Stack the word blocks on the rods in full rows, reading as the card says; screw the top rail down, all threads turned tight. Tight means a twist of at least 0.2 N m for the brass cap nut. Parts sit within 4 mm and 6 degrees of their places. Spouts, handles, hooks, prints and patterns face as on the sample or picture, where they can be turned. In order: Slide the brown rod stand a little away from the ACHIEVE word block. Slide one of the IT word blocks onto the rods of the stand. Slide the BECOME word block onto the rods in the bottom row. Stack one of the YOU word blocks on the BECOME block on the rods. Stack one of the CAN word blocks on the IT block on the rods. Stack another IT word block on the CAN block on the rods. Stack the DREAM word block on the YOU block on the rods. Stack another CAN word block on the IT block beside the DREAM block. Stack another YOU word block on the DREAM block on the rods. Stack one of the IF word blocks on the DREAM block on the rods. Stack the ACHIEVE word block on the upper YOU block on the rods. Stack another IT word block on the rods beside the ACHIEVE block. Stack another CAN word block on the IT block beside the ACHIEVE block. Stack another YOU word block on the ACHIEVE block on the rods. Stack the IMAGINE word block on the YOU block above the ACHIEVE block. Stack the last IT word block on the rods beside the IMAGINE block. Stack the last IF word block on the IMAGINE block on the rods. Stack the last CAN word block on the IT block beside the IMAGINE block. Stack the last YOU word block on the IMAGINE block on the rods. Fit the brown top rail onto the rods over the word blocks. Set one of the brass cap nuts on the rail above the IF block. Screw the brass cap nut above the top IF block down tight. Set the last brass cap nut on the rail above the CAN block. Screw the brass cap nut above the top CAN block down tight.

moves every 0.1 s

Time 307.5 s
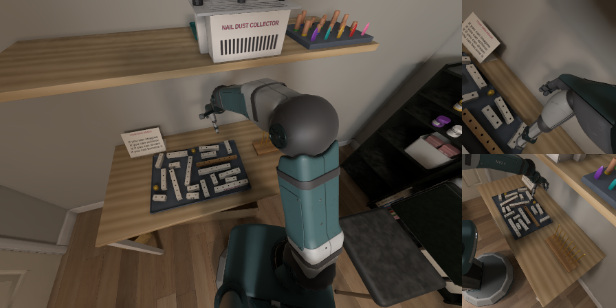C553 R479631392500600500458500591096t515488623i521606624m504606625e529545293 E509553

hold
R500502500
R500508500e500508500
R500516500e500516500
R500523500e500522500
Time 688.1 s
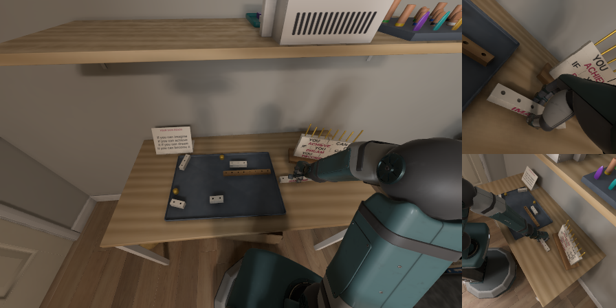C549 R584666354506600499521500598025t515524624i524560626m507567625e563543275 E526549

Ri500499499
Rt500505499i499499499m500498499
Rt501510498i499497498m499496498
Rt501511498i499495499
hold
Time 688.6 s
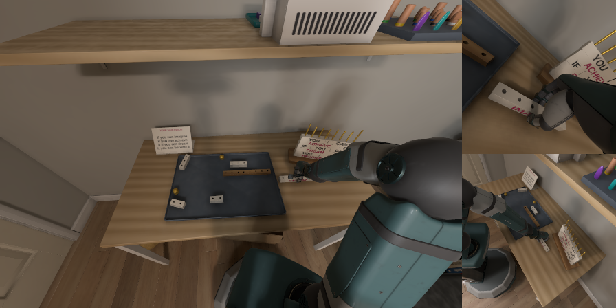C549 R584666354506600499521500598022t515526624i524560626m506565624e563543275 E526549

Ri499494498m500496499
Rt501509498
hold
hold
R500493500
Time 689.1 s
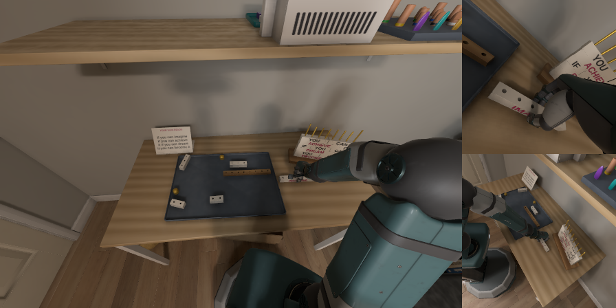C549 R584666354506600499521500598021t515526624i524560625m506565624e563543275 E526549

R501485501
R504474504500501500500
R508465510500502501500
R511458514501503501500
R512454515501504501500
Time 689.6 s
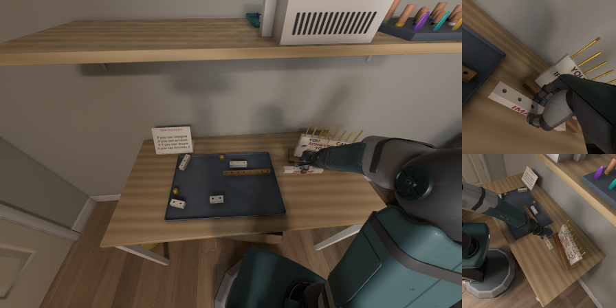C549 R587652358505600499524499597021t515526624i524560625m506565625e562539267 E526549

R513451516500504502500
R513451516500504502500
R513452516500504501500
R513452515501503501500
R513452515501503501500
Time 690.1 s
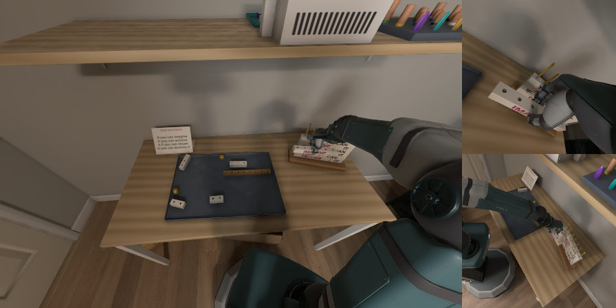C549 R594624366502600500531499595021t515526624i524560625m506565625e561537261 E526549

R513453516501504501500
R514455516501504502500
R515460516500504501500
R514467515500503501500t500510498
R512474514501503501500
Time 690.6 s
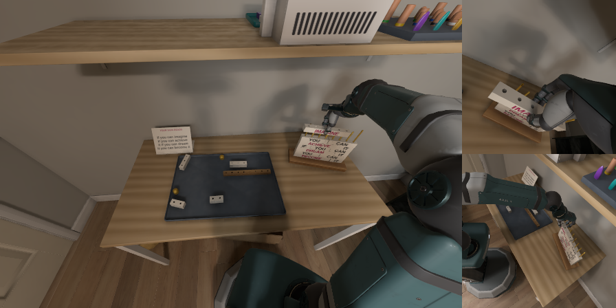C549 R601603375499600501537500593021t515526624i524560625m506565625e562538264 E526549

R514482517501504501500
R519489521501505502500
R521495523501505502500
R520497522501504502500
R514501515501503501500
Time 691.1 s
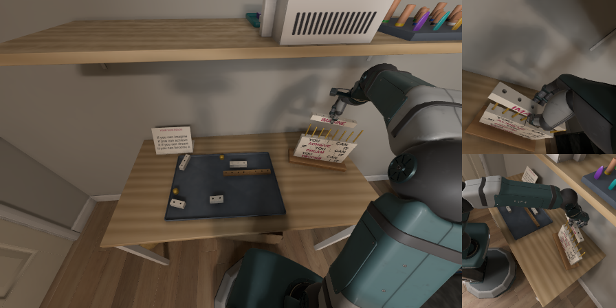C549 R609599384496600502544500590021t515526624i524560625m506565625e568543274 E526549

R509506509
R504506503501501500500
R501504501
hold
hold
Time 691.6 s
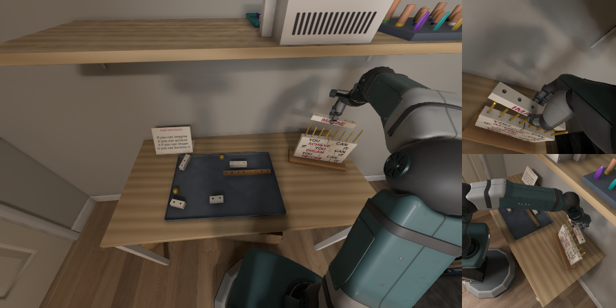C549 R611601387496600503545499589021t515526624i524560625m506565625e569545276 E526549

hold
R501501500
R501503500
R500505500499500500500
R500506500
R500506500499500501500
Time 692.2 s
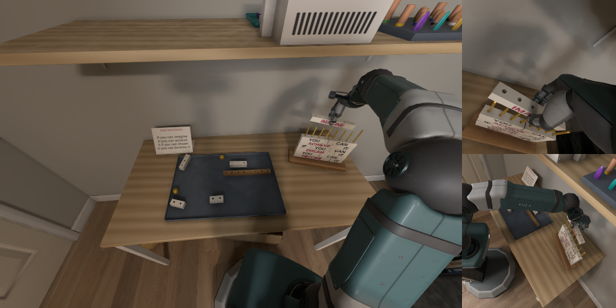C549 R612603387496600502545500589021t515526624i524560625m506565625e569545277 E526549

R501505500
R501505500
R500505500499501501500
R500505500
R500505500500500500500
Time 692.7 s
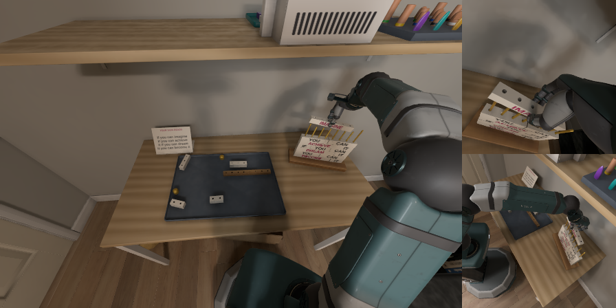C549 R612606387494600501546502589021t515526624i524560625m506565625e570546278 E526549

R500505500
R500505500
R500505500
R500505500
R500504500
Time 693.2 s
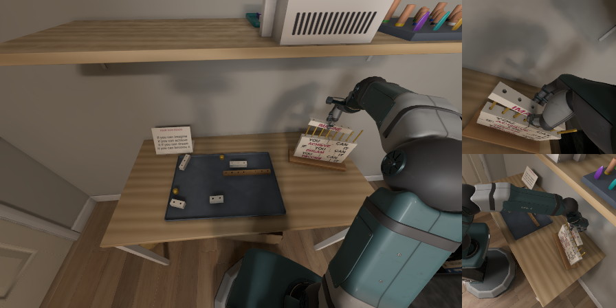C549 R612609387495600501546501589021t515526624i524560625m506565625e570546278 E526549

R500505500
R499505500
R499505500
R500504500
R500504500
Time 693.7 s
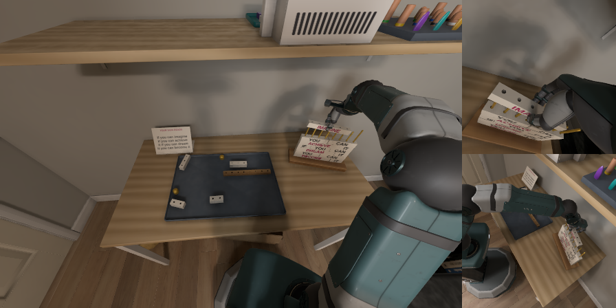C549 R612611387495600501546501589021t515526624i524560625m506565625e570546278 E526549

R500504500
R500504500
R500504500
hold
hold
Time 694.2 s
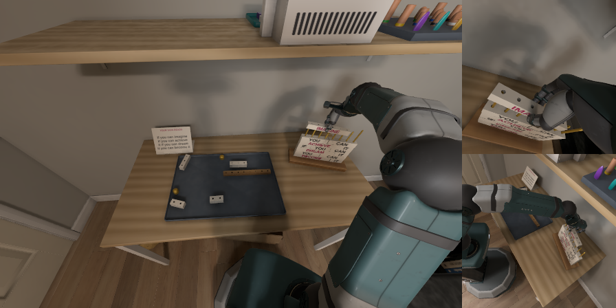C549 R611613387495600501546501589021t515526624i524560625m506565624e570546279 E526549

R500500500
hold
R500502500
R500507500
R500513500
R499518500
R499520500
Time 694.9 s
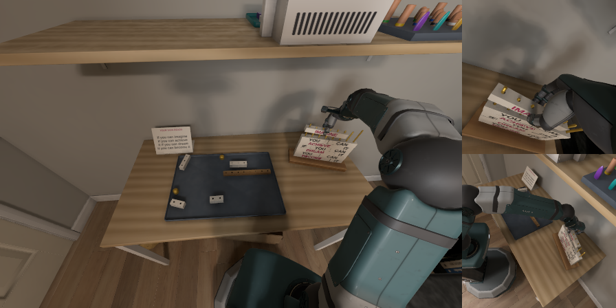C549 R611619387495600501546502589021t515526624i524560625m506564624e570547279 E526549

R499518500
R499514501
R499509500
R500505500
hold
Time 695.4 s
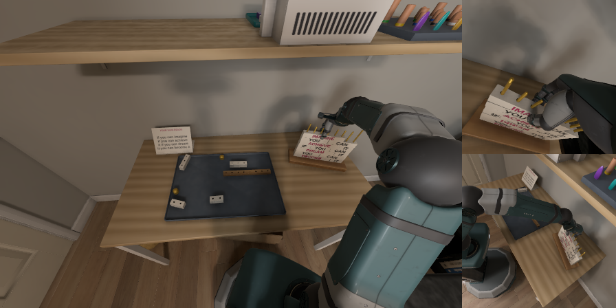C549 R611624387495600501546501589021t514526624i524560625m506564624e571548281 E526549

hold
R500500500t500508498i499495499m500498500
R500499500t500504499i500498499m500499500
Rt500499500i500501500m500501500
Rt500497500i500503500m500503500
Rt500495500i500505500m500505500
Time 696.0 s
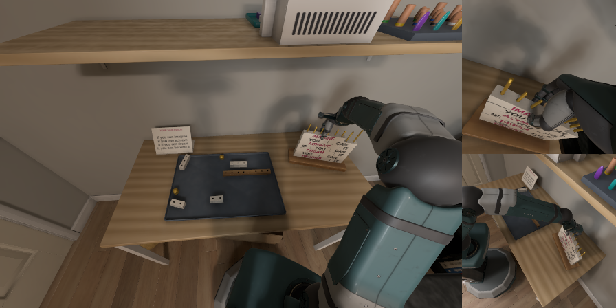C549 R611624387495600501546501589024t514525624i524561625m506566625e571548281 E526549

Rt501495500i500510500m500505500
Rt501498500
Ri500506500m500502500
R500493500
R500483500i500501500
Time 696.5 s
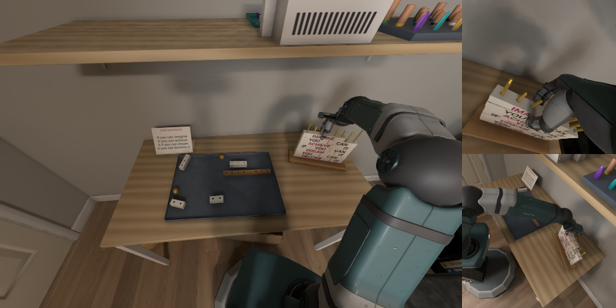C549 R611624387495600501546502589035t515521624i524571625m506571625e571548280 E526549

R500469500
R500460500
R498459499
R494465498500499500500
R484475497500497500500
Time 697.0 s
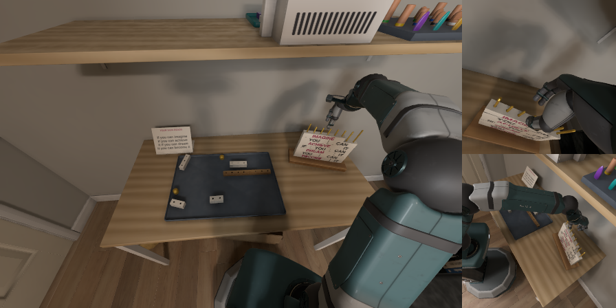C549 R610605387495600501545501589035t515521624i524572625m506571625e569545277 E526549

R474486494500496500500
R462495491500494500500
R453500487500493500500
R450502486499492500500
R452503486499492500500
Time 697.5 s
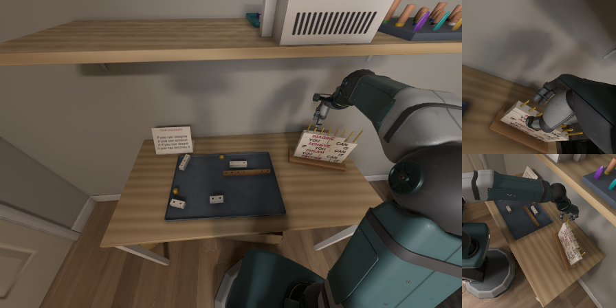C549 R591602382495600501535501594035t515521624i524572625m506571625e562540269 E526549

R458506487500493500500
R464508489500494500500
R468510491496491498500
R470511493492485496500
R465515491487477492500
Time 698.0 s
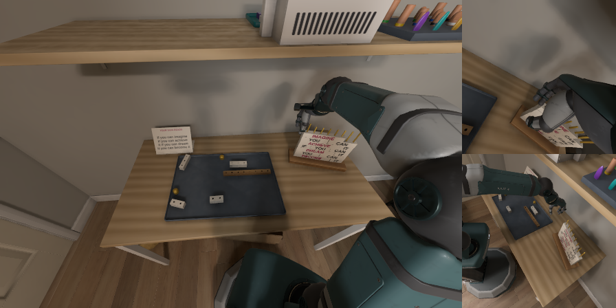C549 R573606376498600495518505598035t515521624i524572625m506571625e557538263 E526549

R458518488483470490500
R454519486481465489500
R454520485481463490500
R454520484482463491500
R454520482483463492500
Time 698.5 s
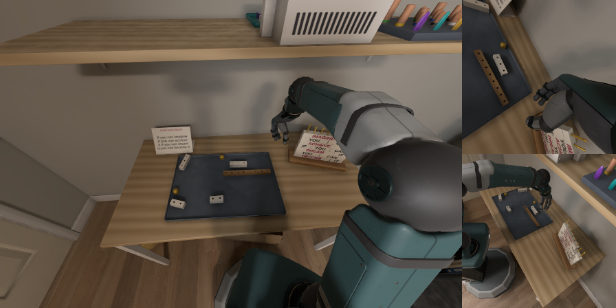C549 R552616368527592472464537586035t515521624i524572625m506571625e552541272 E526549

R455520481483462493500
R456520480483461494500
R457520479483461495500
R459520478483461496500
R461520477483462497500
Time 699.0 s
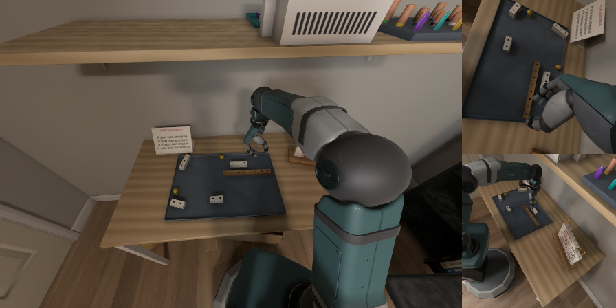C549 R531626357556579476426561530035t515521624i524572625m506571625e543546280 E526549

R462520477483462498500
R463520476483462499500
R465519476482462500500
R467519476481462500500
R468519476480463501500
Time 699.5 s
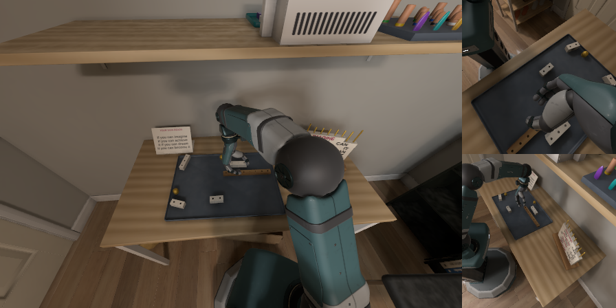C549 R511636345568574496432560457035t515521624i524572625m506571625e530553286 E526549

R468519476480464502500
R469519476479464502500
R469519476478465503500
R470519476476466503500
R472518477476469503500
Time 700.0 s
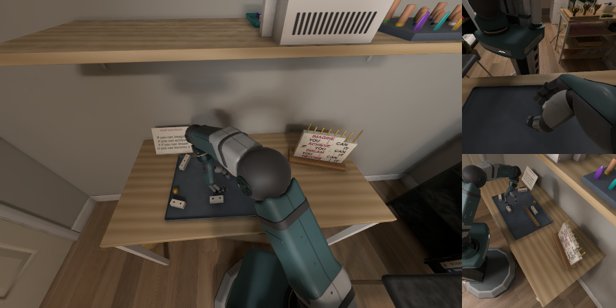C549 R494646333562578509476530408035t515521624i524572625m506571625e514563290 E526549

R474517479478472503500
R480517483482479503500
R486517488487485502500
R493515494492492501500
R497511498
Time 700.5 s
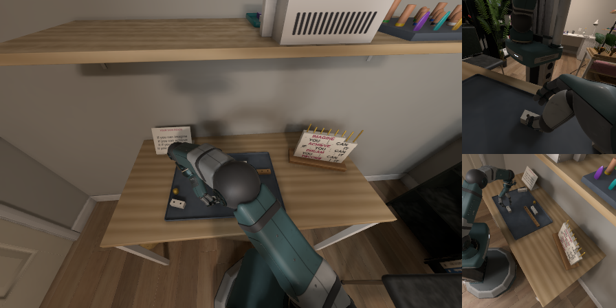C549 R484654325556583506509501400035t515521624i524572625m506571625e503574291 E526549

R500506500
hold
hold
R501500500
hold
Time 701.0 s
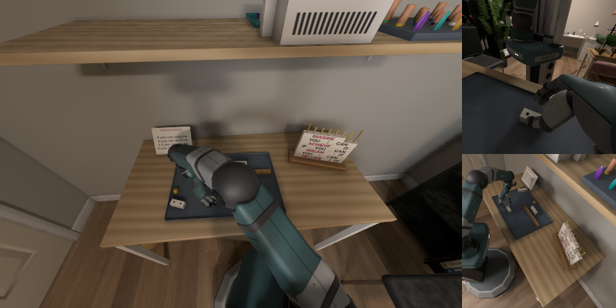C549 R484656325556583506510501400035t515521624i524572625m506571625e503575291 E526549

R500504500
R500509501
R501512501500500501500
R501513501
R501512500
